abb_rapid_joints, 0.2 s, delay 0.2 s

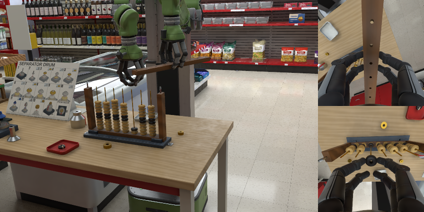R joints -27 44 28 30 134 131 -105, 600 78 1051, -5 1 -100, -8 -100 0, 24, tips 18 -19 146, 18 21 147, -18 12 144, -18 -11 145. L joints 5 15 69 33 112 158 -18, 585 247 1120, 0 0 -100, 56 83 0, 27, tips 19 22 146, 18 -22 146, -18 -22 146, -18 22 146. Torso joints 829. Base. Camera 1823 639 1372, -89 -33 -31, -33 94 -5
T_ROB_R: MoveAbsJ [-27.2,44.2,27.8,29.9,134.1,130.9,-105.4], vmax, fine, tool0;
T_ROB_R: g_MoveTo 23.7;
T_ROB_R: Set_thumb [18.3,-18.7,146.5];
T_ROB_R: Set_index [18.4,21.0,146.6];
T_ROB_R: Set_middle [-18.4,12.1,144.3];
T_ROB_R: Set_ring [-18.4,-10.8,144.7];
T_ROB_L: MoveAbsJ [5.4,14.9,68.9,32.7,111.5,157.7,-18.1], vmax, fine, tool0;
T_ROB_L: g_MoveTo 27.5;
T_ROB_L: Set_thumb [19.1,21.6,146.1];
T_ROB_L: Set_index [18.4,-21.9,146.1];
T_ROB_L: Set_middle [-18.4,-21.8,146.0];
T_ROB_L: Set_ring [-18.4,21.8,145.8];
Set_torso [828.7];
Set_base [0.0,0.0,0.0];

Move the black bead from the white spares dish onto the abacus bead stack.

T_ROB_R: MoveAbsJ [-27.3,46.3,24.5,29.0,135.4,128.4,-103.8], vmax, fine, tool0;
T_ROB_R: g_MoveTo 9.0;
T_ROB_R: Set_thumb [18.1,-12.7,145.0];
T_ROB_R: Set_index [16.4,13.2,143.8];
T_ROB_R: Set_middle [-18.4,11.7,144.9];
T_ROB_R: Set_ring [-18.4,-11.0,144.7];
T_ROB_L: MoveAbsJ [5.4,14.8,69.0,32.6,111.4,157.7,-18.1], vmax, fine, tool0;
T_ROB_L: g_MoveTo 12.6;
T_ROB_L: Set_thumb [19.2,-1.3,136.1];
T_ROB_L: Set_index [17.4,11.2,130.1];
T_ROB_L: Set_middle [-19.4,9.2,132.0];
T_ROB_L: Set_ring [-19.4,-9.2,131.8];
Set_base [0.1,0.0,0.0];
